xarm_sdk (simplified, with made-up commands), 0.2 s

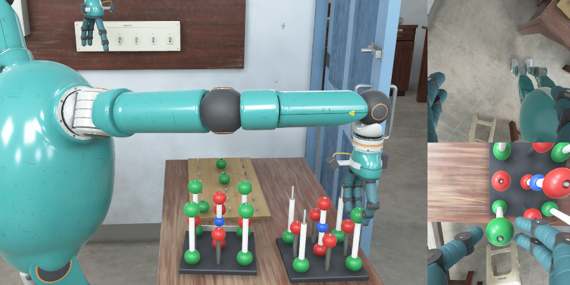R 408 -698 148, 0 0 -100, 48 87 0, 39, tips 0 -28 145, 12 28 146, -12 28 147. L 294 326 389, 0 0 -100, 0 -100 0, 126, tips 0 75 145, 12 -74 147, -12 -74 147. Base. Camera -439 -1275 657, 58 74 -34, 79 -61 1
right.set_servo_cartesian([407.5, -697.9, 147.7, -179.8, -0.1, 151.0])
right.set_gripper_position(260)
right.move_thumb(0.0, -28.1, 145.2)
right.move_index(11.5, 27.5, 146.3)
right.move_middle(-11.5, 27.6, 146.6)
left.set_servo_cartesian([294.4, 326.2, 388.8, 179.9, -0.1, 0.0])
left.set_gripper_position(850)
left.move_thumb(0.0, 75.1, 145.4)
left.move_index(11.5, -74.1, 146.5)
left.move_middle(-11.5, -74.1, 146.5)
base.move(0.0, 0.0, 0.0)

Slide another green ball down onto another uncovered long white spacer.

right.set_servo_cartesian([408.2, -691.6, 171.7, -179.8, -0.1, 151.0])
right.set_gripper_position(334)
right.move_thumb(0.0, -34.1, 145.1)
right.move_index(11.5, 32.5, 146.2)
right.move_middle(-11.5, 32.6, 146.5)
left.set_servo_cartesian([294.4, 326.3, 388.9, 179.9, -0.1, 0.0])
base.move(-0.1, -0.1, 0.0)
